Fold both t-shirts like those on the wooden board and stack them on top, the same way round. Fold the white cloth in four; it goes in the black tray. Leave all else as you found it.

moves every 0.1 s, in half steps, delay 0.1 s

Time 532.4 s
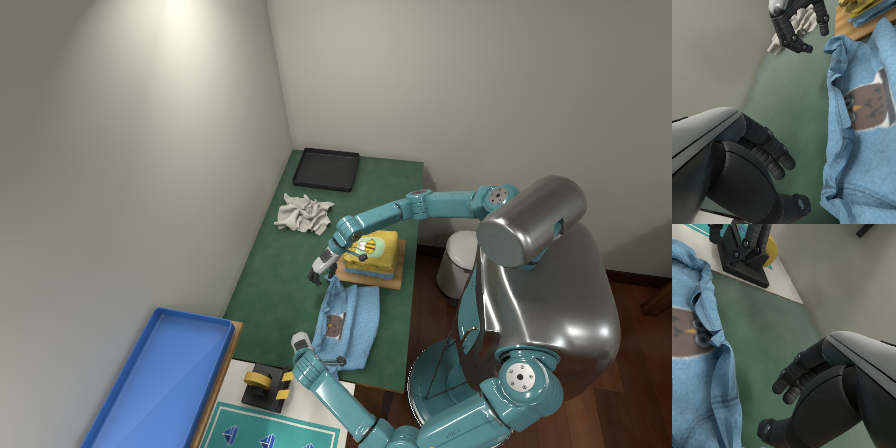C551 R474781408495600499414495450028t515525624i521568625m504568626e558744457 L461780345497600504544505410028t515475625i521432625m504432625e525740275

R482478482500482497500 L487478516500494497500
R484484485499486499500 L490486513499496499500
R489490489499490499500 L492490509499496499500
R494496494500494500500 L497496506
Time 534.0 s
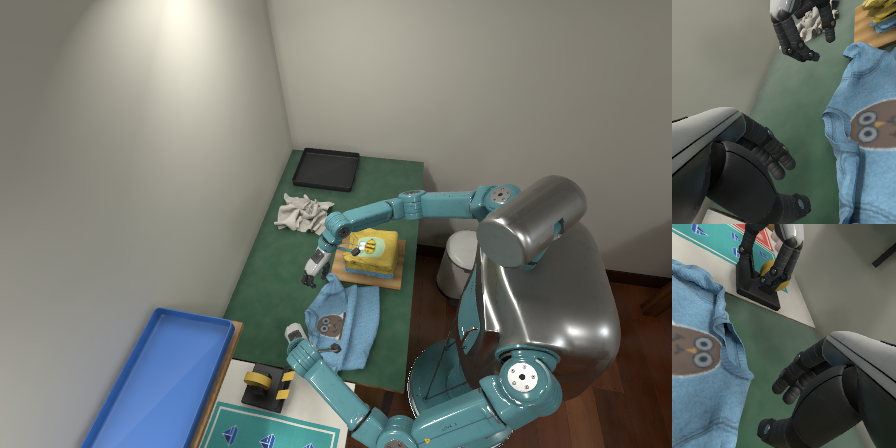C551 R470775404497600498423497437028t515525624i521568625m504568626e552739453 L458775349499600503549503413028t515475625i521432625m504432625e522737279

hold
hold
hold
hold
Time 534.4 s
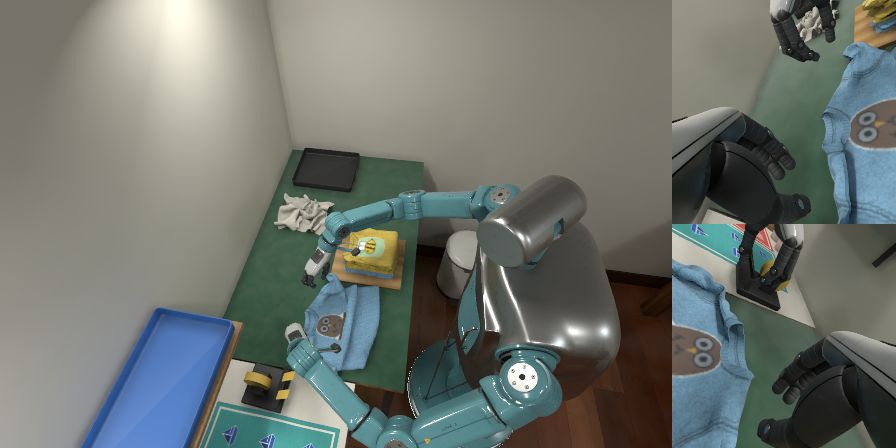C551 R470775404497600498423497437028t515525624i521568625m504568626e552739453 L458775349499600503549503413028t515475625i521432625m504432625e522737279

hold
hold
hold
hold
R500500500500506500500 L500500500500494500500
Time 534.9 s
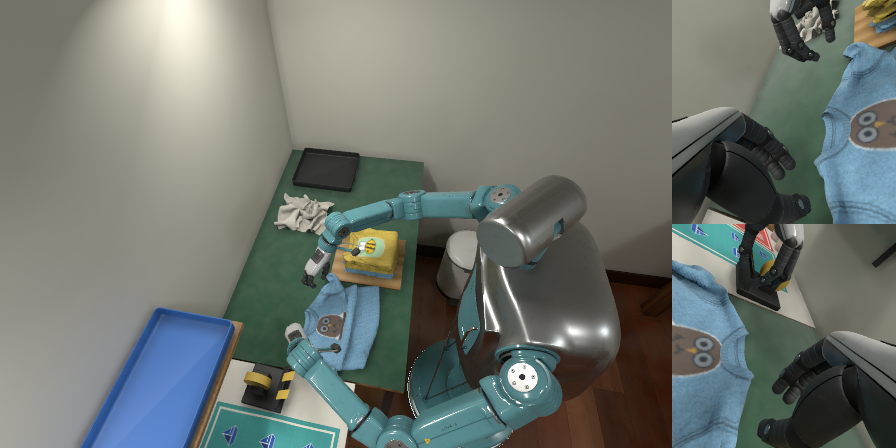C551 R470775404497600498423497437028t515525624i521568625m504568626e552739453 L458775349499600503549503413028t515475625i521432625m504432625e522737279

R499502499500512497500 L501502499500488500500
R500506497500518497500 L504506499499482499500
R500508497501522499500 L504508499499478499500
R501512496501524499500 L504512499497476497500
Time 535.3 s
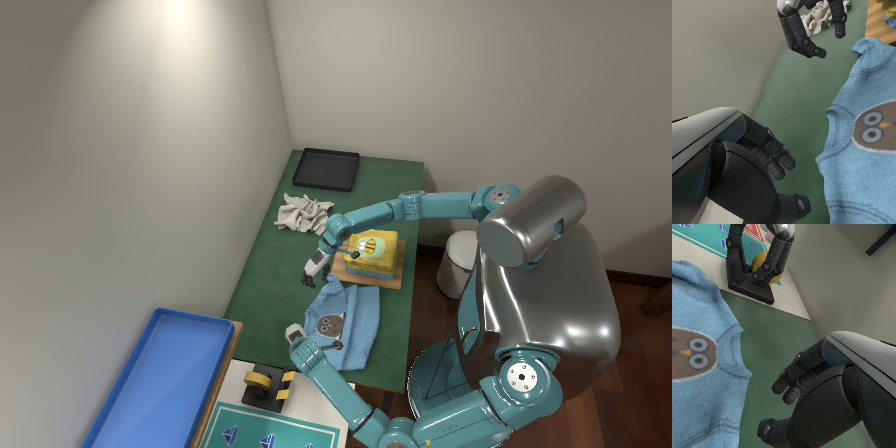C551 R470776404498600498417498444028t515525624i521568625m504568626e552739453 L459776349499600503558503418028t515475625i521432625m504432625e523738278

R501516496501524499500 L503516497497476497500
R501520496500524497500 L504520499499476499500
R501522499501524496500 L504524499497474500500
R501526499503526497500 L504526499497474500500
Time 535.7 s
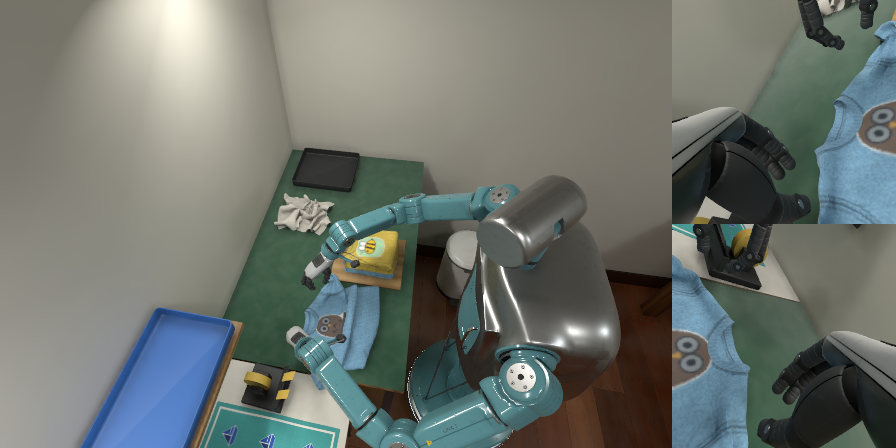C551 R470779403500600499408499460028t515525624i521568625m504568626e553742451 L459779348500600501571501430028t515475625i521432625m504432625e524740278

R503528497501526499500e503510491 L503526497499476499500
R503530497501524499500 L504530499499476499500
R501532499501524499500 L504532499499476499500
R503538500501522499500 L504538499499478499500
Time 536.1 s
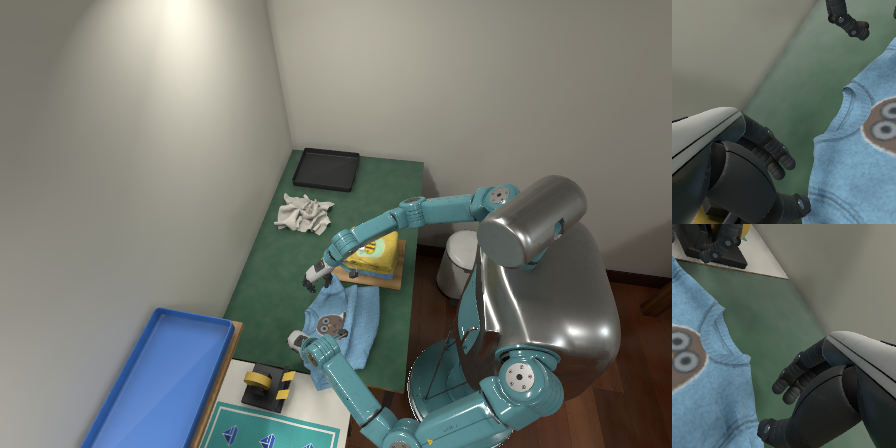C551 R470785403502600500403502477028t515525624i521568625m504568626e553744449 L460785348501600500583499444028t515475625i521432625m504432625e526744279

R503542500500520500500 L500542497500480500500
R503538500500516500500 L501538499500484500500
R501530499500512500500 L503530500500488500500e504508504
R500516500 L501516499
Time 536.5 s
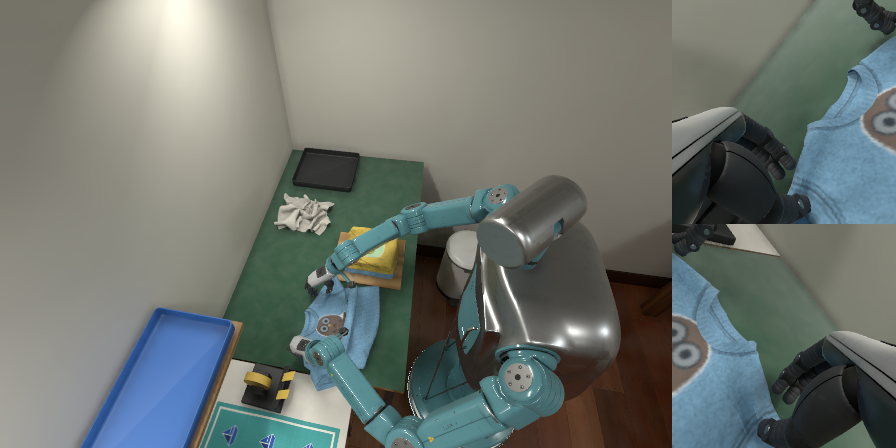C551 R471793403502600500400502491028t515525624i521568625m504568626e555748446 L461793347502600500589498455028t515475625i521432625m504432625e528748281

L499506499
hold
hold
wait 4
R500502500 L501504499
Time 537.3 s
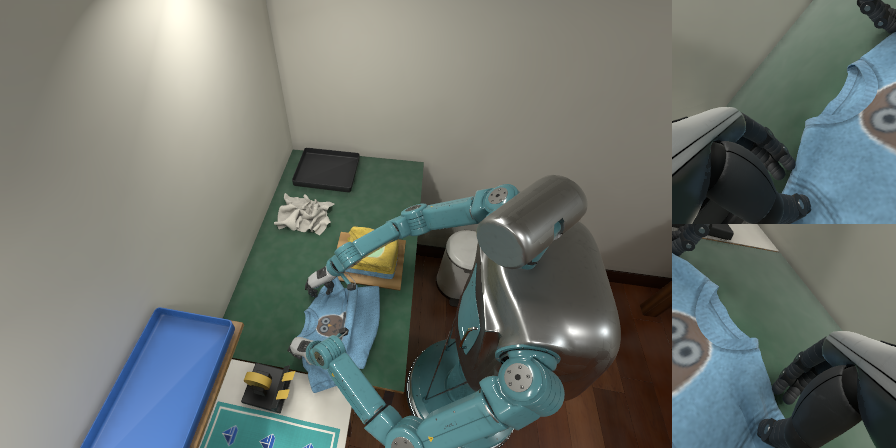C551 R471795403502600500400502492028t515525624i521568625m504568626e555749445 L461795347502600500590498457028t515475625i521432625m504432625e529748281

R500504500 L501506499
R501506499 L500506500
R501506499 L500506500
R500504500 L500506500
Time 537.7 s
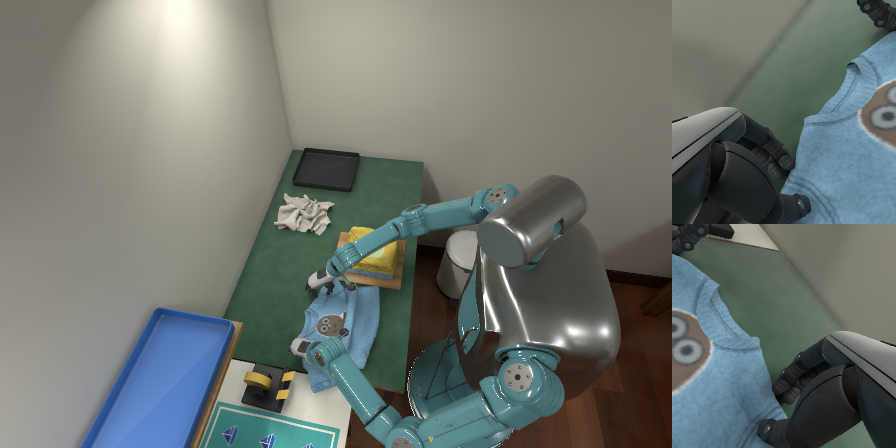C551 R471796402502600500400502492028t515525624i521568625m504568626e555749445 L461796347502600500590498457028t515475625i521432625m504432625e529748281

L500506500
R500502500 L500504500
L500506500
R500504500 L500506500
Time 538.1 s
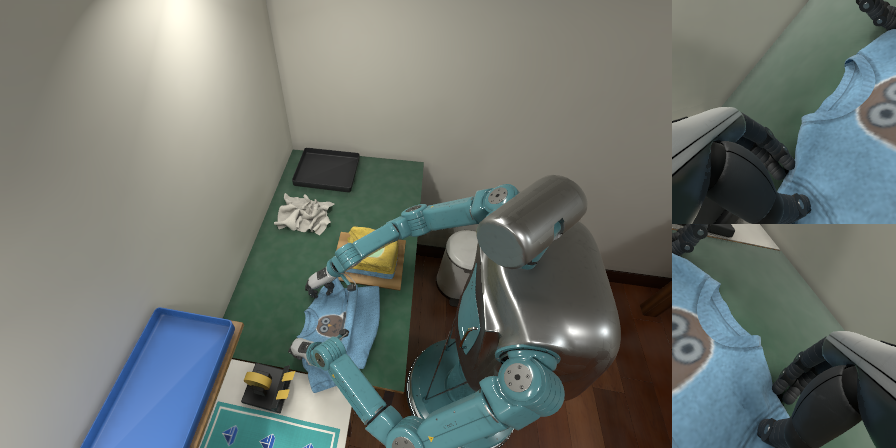C551 R471796403502600500400502492028t515525624i521568625m504568626e556750445 L461797347502600500590498457028t515475625i521432625m504432625e529749281

hold
L500504500
Li500500501
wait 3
R500502500 Lt501499500i501499500
R500504500 L501506499i501498500
hold
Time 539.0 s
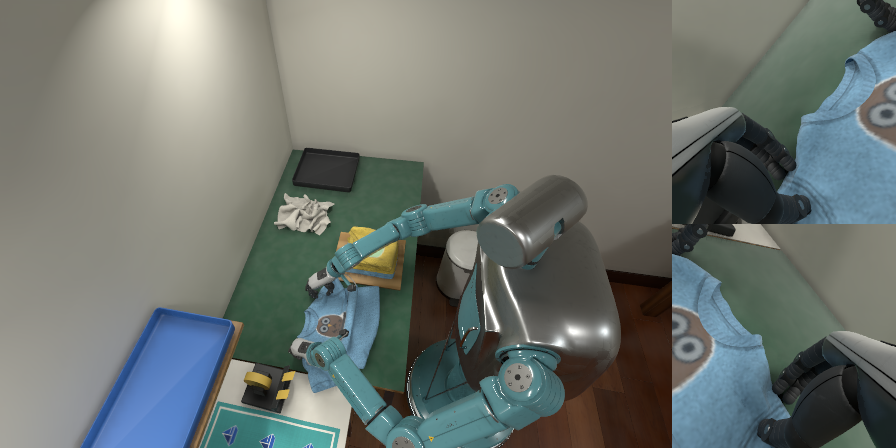C551 R471797403502600500400502492028t515525624i521568625m504568626e556750445 L461797347501600500590499457028t515475625i521433626m504432625e529749281

R500504500 Lt500499499
hold
R500506500 L501506501
Rt501500500
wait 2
Rt501502500i500499500m500498500 Lt500501500i500499500
Rt501509499i500495499m500496499 Lt501494499i500504499m500503499
Rt502515497i500491498m500495498 L501508501t501486497i499509498m500505498
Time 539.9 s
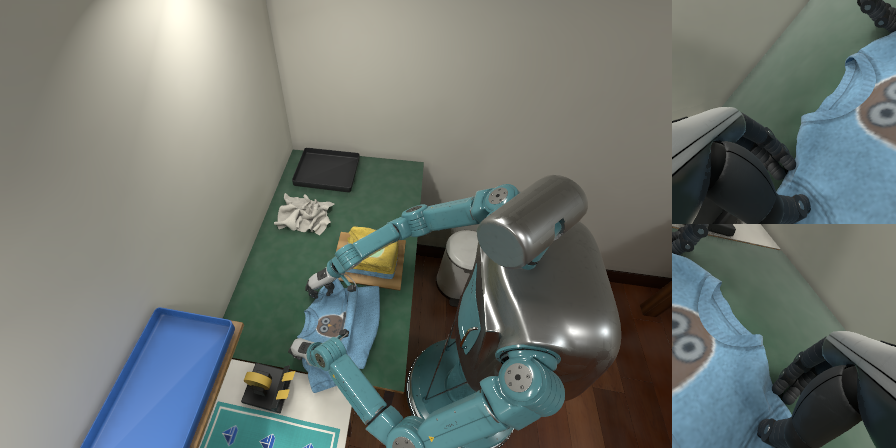C551 R471797402502600500400502492027t515525624i521568625m504567626e556750445 L461797347501600500590499457028t515475624i521432625m504432625e529749281

Rt502516496i500490497m500495498 Lt502482495i499512497m500507498
Rt502515495i500491497m500495498 L501506499t501485496i499511497
R500504500t501509497i500495499m500496499 Li500509498m500505500
Rt500503499m500498500 L503504497m500503500
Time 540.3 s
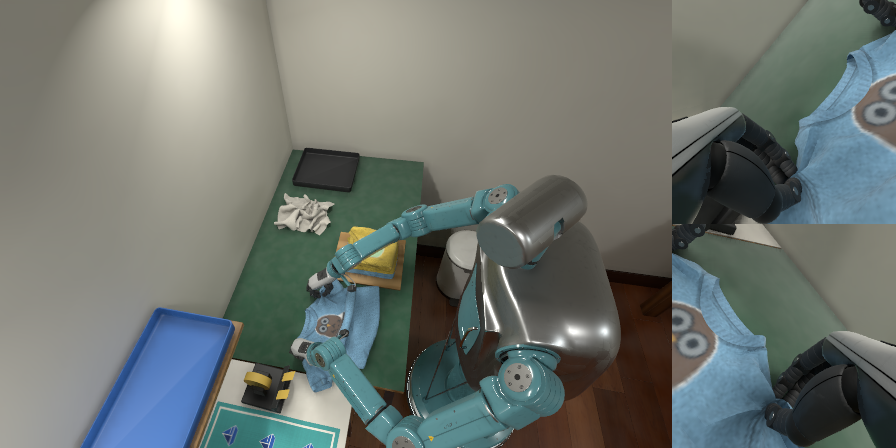C551 R471797403502600500400502492004t517541621i521558623m504561623e556750445 L461798348501600500590499457003t517458620i520442623m504438623e529749281

R501504501t499500501i500499501 L503506497t500498500m500503500
Rt499498502i500500501m500500501 Lt499501501i500502500m500501500
Rt499496502i500501501 Lt499503502i500501501
L501508499t499505502i500500501m500500501
R500508500t499496502m500499501 Lt499505502
Li500499501
